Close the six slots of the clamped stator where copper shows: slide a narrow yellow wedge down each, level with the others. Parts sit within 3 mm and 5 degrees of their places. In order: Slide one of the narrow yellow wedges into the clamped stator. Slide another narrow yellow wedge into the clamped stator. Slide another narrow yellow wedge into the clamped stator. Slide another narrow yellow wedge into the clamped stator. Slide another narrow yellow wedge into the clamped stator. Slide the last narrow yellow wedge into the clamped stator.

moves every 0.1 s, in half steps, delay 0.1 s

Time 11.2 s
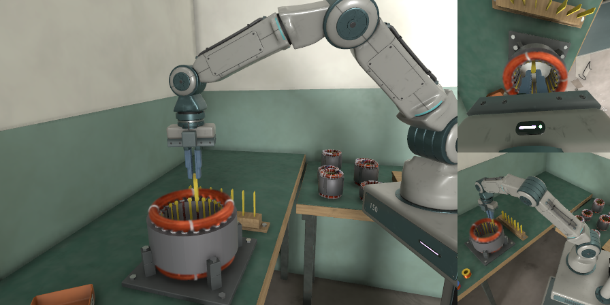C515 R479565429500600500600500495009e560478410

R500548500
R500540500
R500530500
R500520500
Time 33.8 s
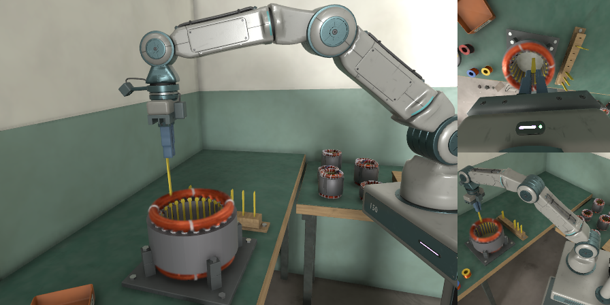C515 R466547420501600501507499600009e552484419

R492518488
R497510497
hold
hold
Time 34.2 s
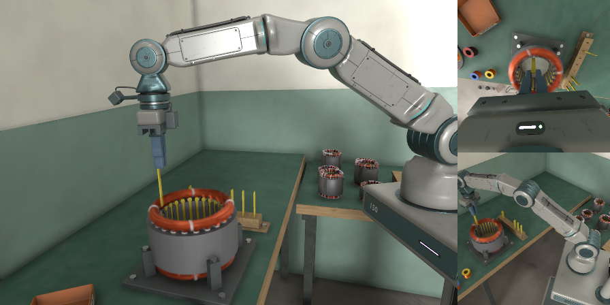C515 R462551414500600500505500600009e549488418

hold
hold
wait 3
R500504500
R500510500
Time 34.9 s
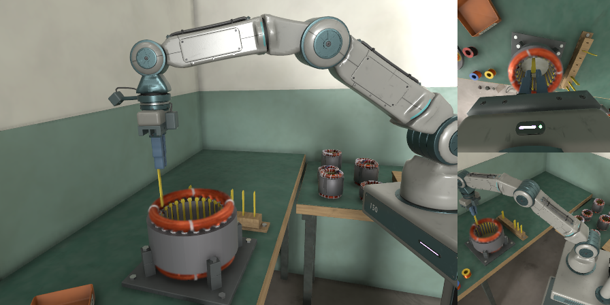C515 R462552414500600500506500600009e549488418

R500518500
R500522500
R500524500
R500524500
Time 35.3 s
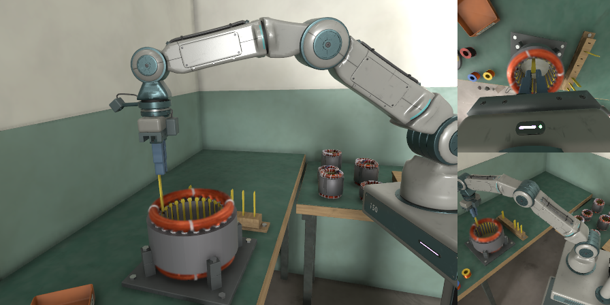C515 R462555414500600500506500600009e549488418

R500530500
R500536500
R500544500
R501550498
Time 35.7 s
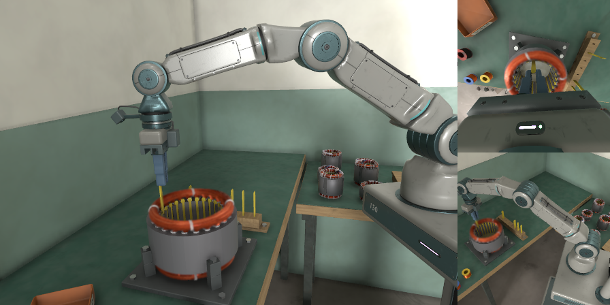C515 R462563414500600500505500600009e549490417

R500550500
R500548500
R502542501
R502532501
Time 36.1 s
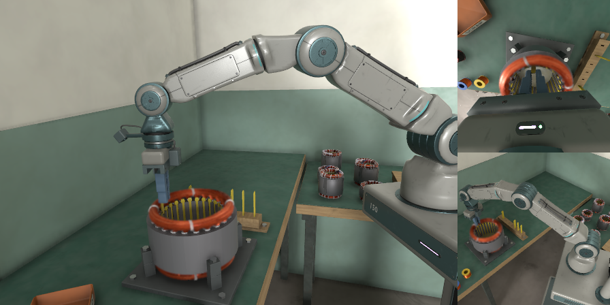C515 R462573414500600500505500600009e547492417

R500518500
R500510500
hold
hold
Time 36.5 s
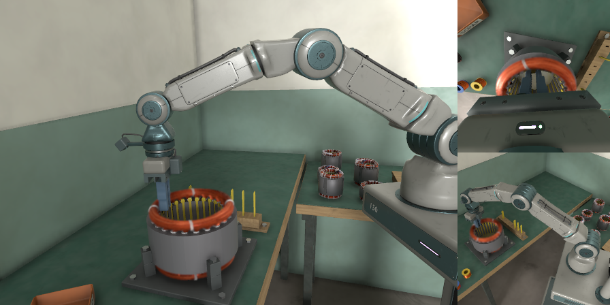C515 R462577414500600500505500600009e546493417

hold
R500500500500500500510
R500500500500500500507
hold
hold
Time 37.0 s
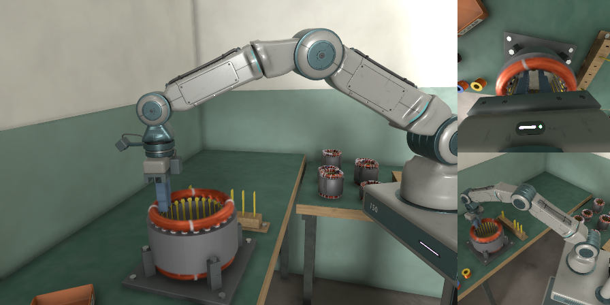C515 R462577414500600500505500600016e546493417

R502492501
R503480503
R518470515500502500500
R541466535500504500500
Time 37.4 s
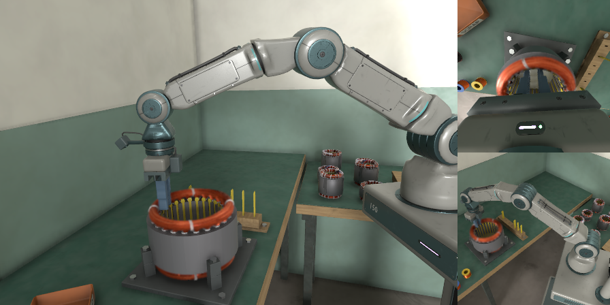C515 R462575414500600500505500600016e547492417

R562472554500508500508
R574484564500510500500e554434516
R578496565500512500500
R580498567500512500500
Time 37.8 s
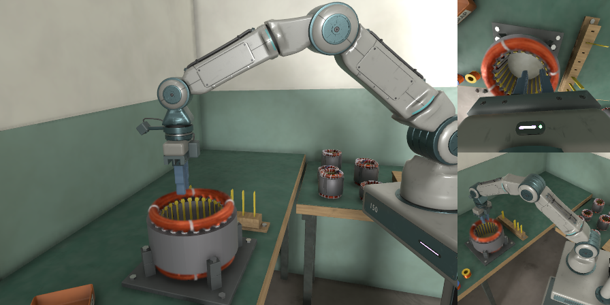C515 R474570425500600500511500599024e556480420

R580500570500512500500
R580500570500512500500
R578502565501510498500
R575508566500510497500
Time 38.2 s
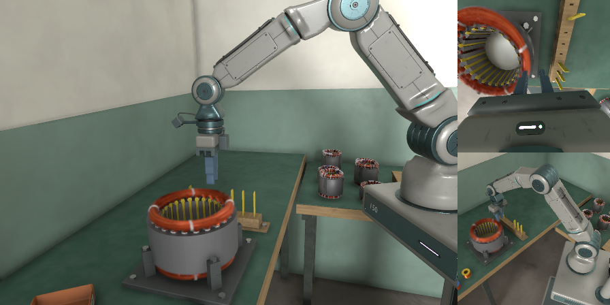C515 R491570439499600500519500598024e567469426

R569520561498510499500
R563530555500510500500
R551544542501510498500
R534558528501508498500
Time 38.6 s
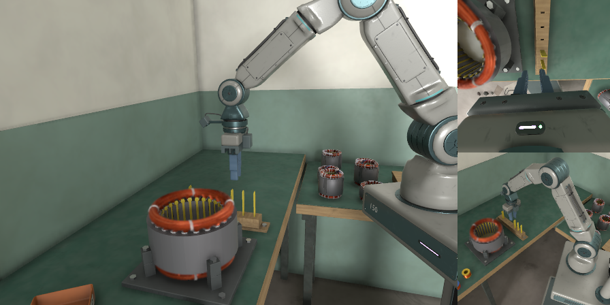C515 R504573451500600499526501597024e574464431

R518560515
R508546506500502500500
R502528501
R498514499
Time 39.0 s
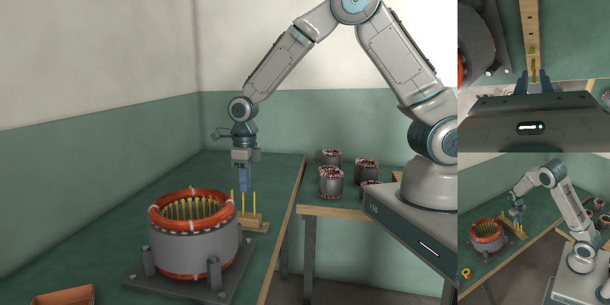C515 R511584456500600500530500595024e571466433

R500506500
R500502500
hold
hold
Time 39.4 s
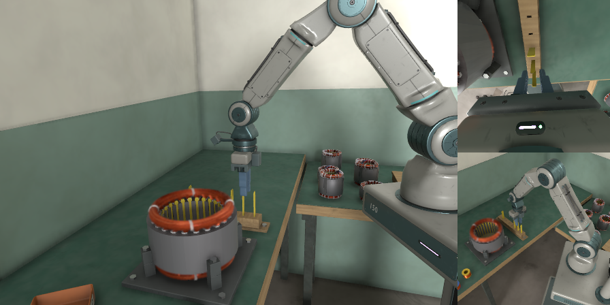C515 R511587456500600500531500595024e569467433

hold
hold
R501500498
R500500497500500500476
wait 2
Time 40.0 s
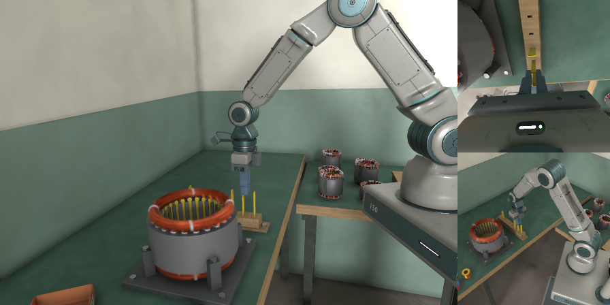C515 R511587456500600500531500595009e569467433

hold
R500498500
R500486500
R500466500
R500438500500498500500
R498412499500494500500
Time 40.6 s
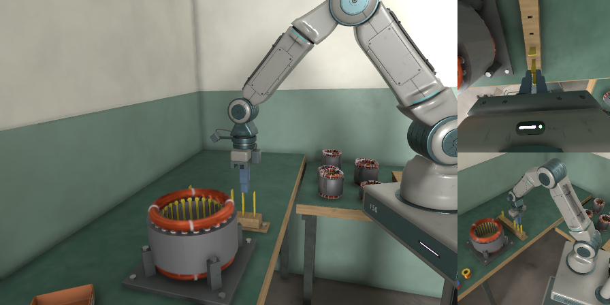C515 R511584456500600500530500595009e571466433

R494398492500484500500
R486394483500476500500
R470400470500470500500
R458412457500470500500
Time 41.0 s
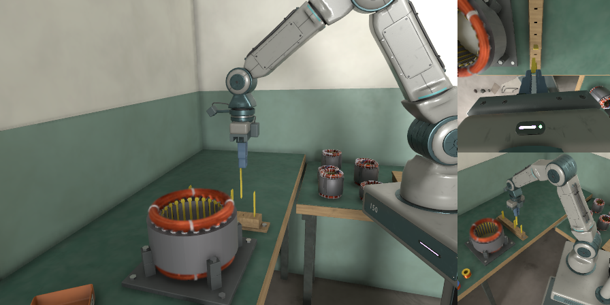C515 R509563454500600500520500598009e581460431

R445432441501470498500
R436450431500470500500
R428472424500470500500
R425486422500470500500
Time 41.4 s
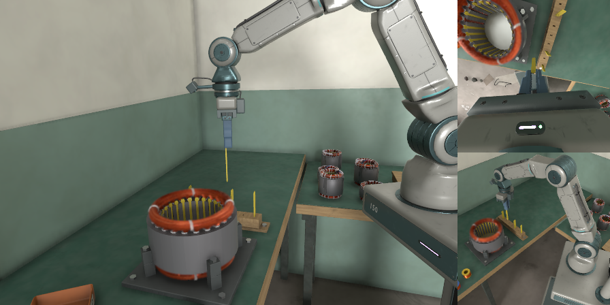C515 R498548442500600500498500600009e580460428

R423496420500470500500
R423500420499470502500
R423502420499470502500
R425502422499470502500
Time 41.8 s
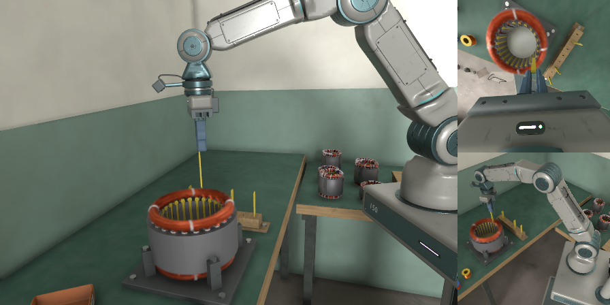C515 R482546425500600500475500597009e568468424

R429508425500474500500
R437514435500478500500
R456522453499486502500
R475526474499494502500
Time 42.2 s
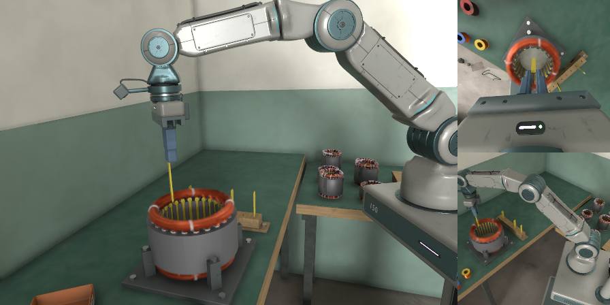C515 R467547410501600500457500590009e554482418

R491518489
R497510497
hold
hold
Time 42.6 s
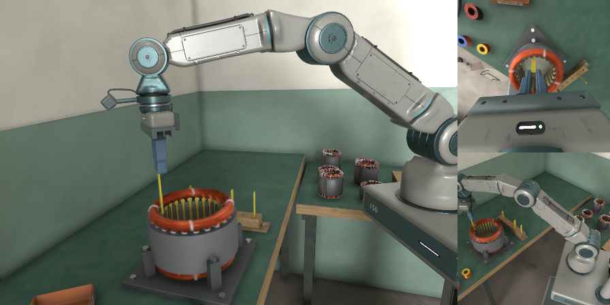C515 R464552406500600500454500589009e551487417

hold
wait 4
R500504503
R499510504
R500516503
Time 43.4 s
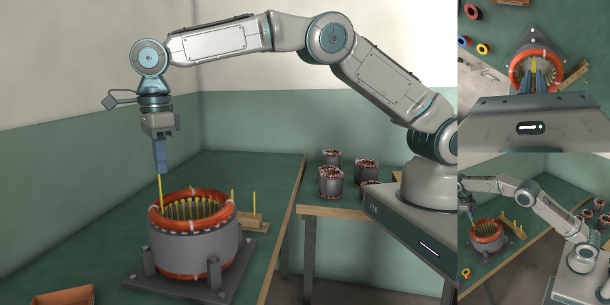C515 R464552406500600500455500589009e551487417

R500522500
R500522500
R500524500
R500530500
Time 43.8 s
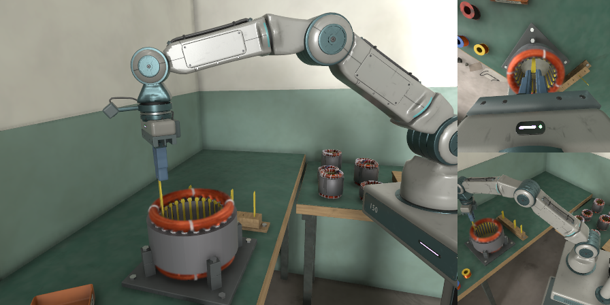C515 R464556406500600500455500589009e550487417

R500536500
R500544500
R500550500
R500552500
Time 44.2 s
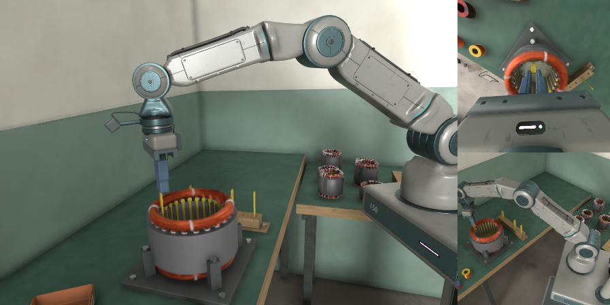C515 R464562406500600500455500589009e549489417

R500550500
R500540500
R500530500
R500520500
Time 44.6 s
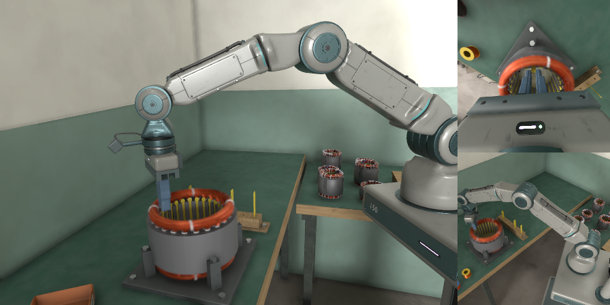C515 R464574406500600500454500589009e548491416

R500512500
hold
hold
hold
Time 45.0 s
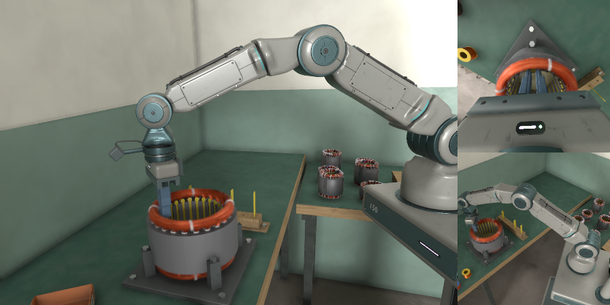C515 R464577406500600500454500589009e547492416

R500498500501500498510
R500498500501500498507
R500500500
hold
R502492501
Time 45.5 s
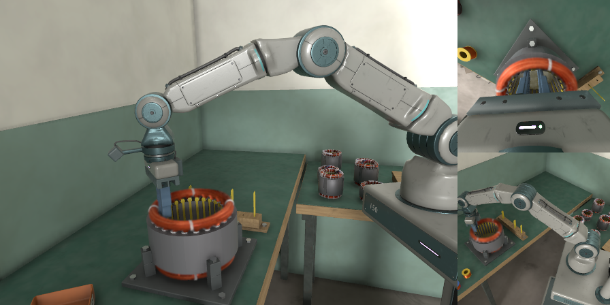C515 R464577406501600500454500589016e547493416

R505478504
R520468519499506502500
R546466541500516500500
R569472561500526500508
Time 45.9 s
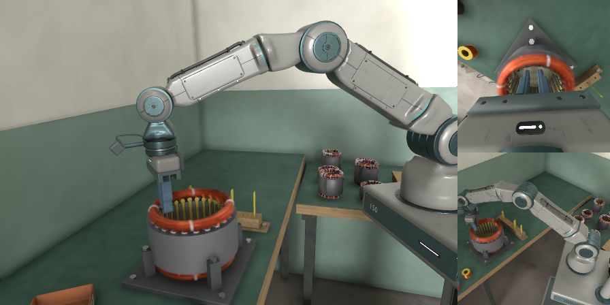C515 R465573408500600500456500590016e549489417

R581484568500532500500
R586496572500534500500
R586500572500534500500e558444515
R586500572501534498500
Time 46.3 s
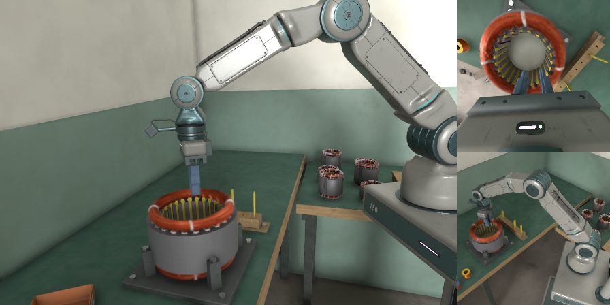C515 R481570422500600500477500597024e561474422

R586498572501534498500
R585502573501532498500
R583504572500532500500
R580514567498532499500
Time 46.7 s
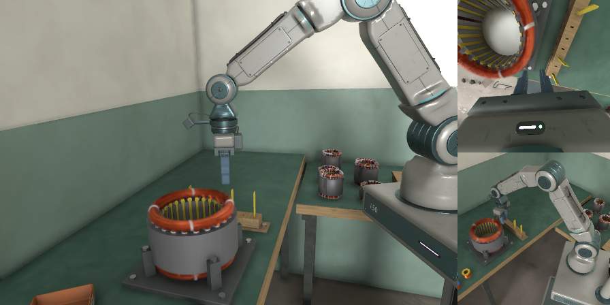C515 R500570437500600500501500600024e573464426

R574524562500530497500
R560542553501526498500
R545558537500522500500
R528562523500516500500
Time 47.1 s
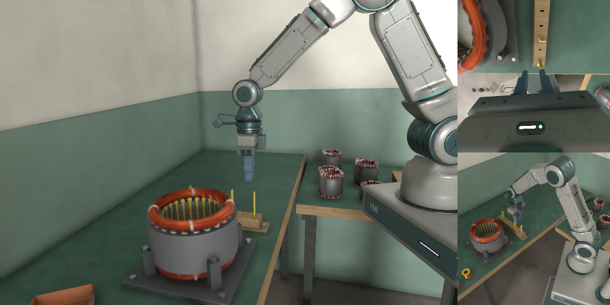C515 R515575451500600500523500597024e580460430

R511552509501508498500
R502536501
R498520499
hold
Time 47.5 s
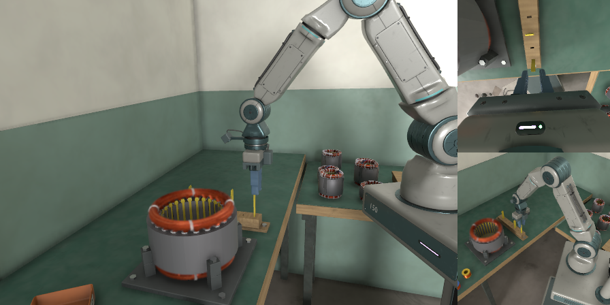C515 R519585453501600500531500595024e575464431

hold
hold
R500500500
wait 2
R500500500500500500476
hold
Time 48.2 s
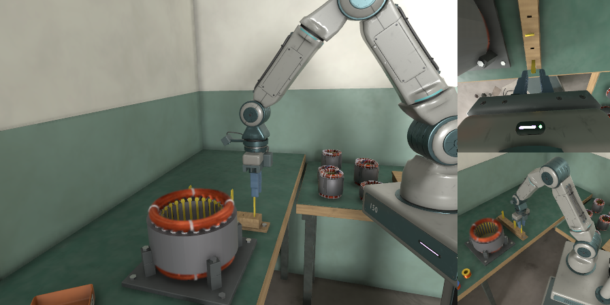C515 R519587453501600500530499595024e574464431

hold
hold
R500492500
R500478500
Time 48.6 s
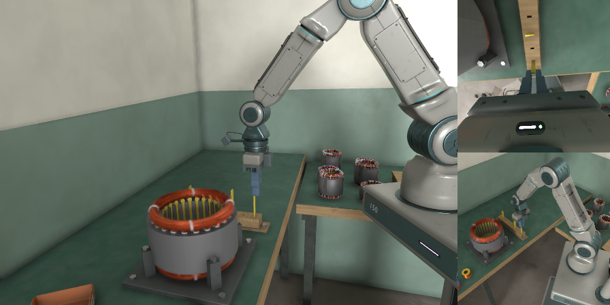C515 R519587453501600500531499595009e574464431

R500452500500498500500
R500424500500494500500
R498408496500486500500
R492408491500474500500
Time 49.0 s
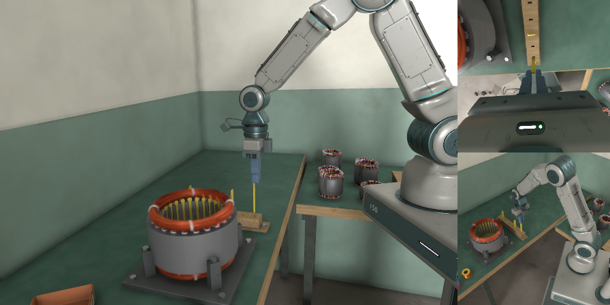C515 R519577453500600500529499596009e580460431

R484414484500464500500
R478418476500462500500
R469426466500462500500
R459438455500462500500
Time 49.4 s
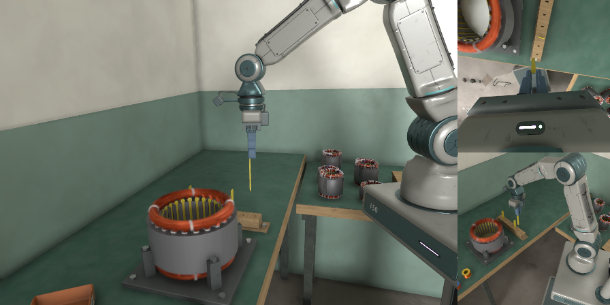C515 R516558450500600501506499600009e589456430

R451454449498462499500
R447466442498462499500
R442478438500462500500
R439490436500462500500
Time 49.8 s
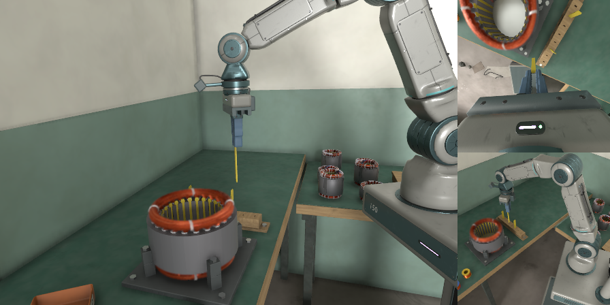C515 R506547440501600500477500597009e587457428

R437496435499462502500
R439500436499462502500
R442500436499462502500
R440500434499462502500
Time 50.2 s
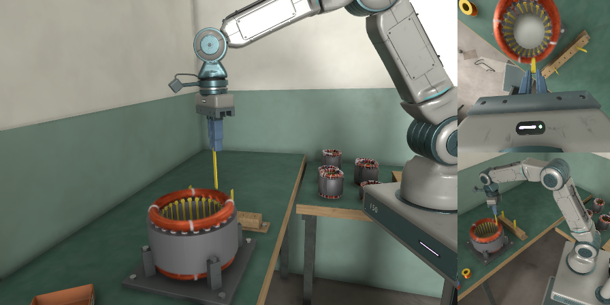C515 R491546424501600500448500585009e577462425

R439500436500462500500
R439502436502462501500
R440506437500462503500
R442510438499466502500
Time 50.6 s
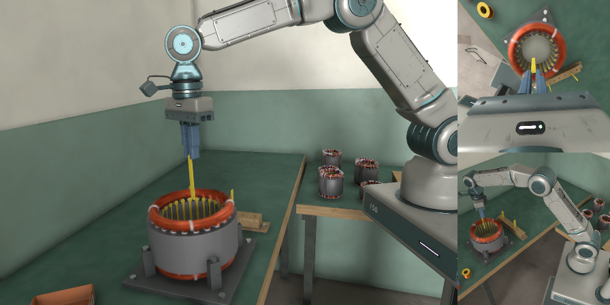C515 R478546410500600500426500567009e565470421

R451516449500474500500
R467526465500486500500
R484522482
R495514493
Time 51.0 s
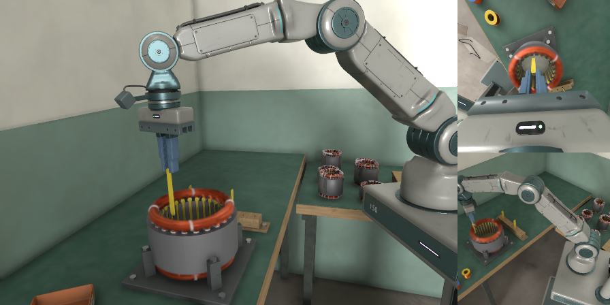C515 R470550400501600500416500554009e556481417

hold
R500502500
hold
hold
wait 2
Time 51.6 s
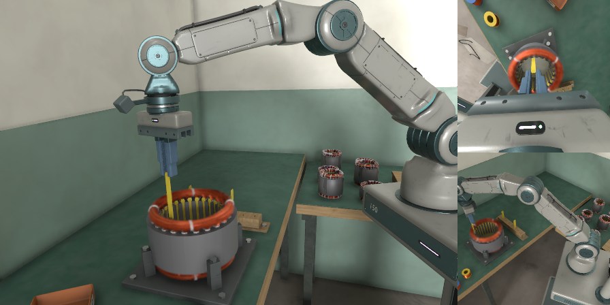C515 R469551400500600500416500554009e555482416

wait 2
R499504502
R499510502
R499518502
R499522502
R500524500
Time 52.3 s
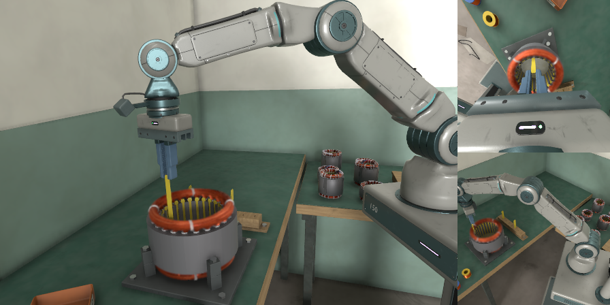C515 R469553400500600500416500554009e554482416

R500524500
R500528500
R500536500
R500546500502500501500
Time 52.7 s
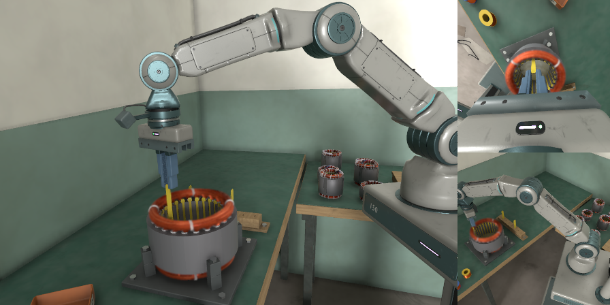C515 R469559400500600500416500554009e553483416

R501550498
R501552498
R500550500
R500542500
